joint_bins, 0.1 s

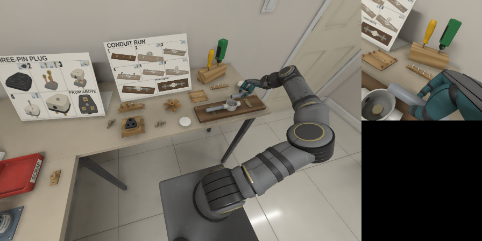R joints -90 -61 -109 69 -17 63 -31, 459 -320 75, 1 39 -92, 100 -1 0, 7, tips 13 25 104, 13 51 105, 6 37 53. Torso joints 463. Base. Head -16 53. Camera 11 138 577, 58 -16 -80, -27 -96 0

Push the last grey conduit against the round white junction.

128 122 127 120 127 132 122 0 128 128 128 128 128 128 128 128 128 128 128 128 128 128 128
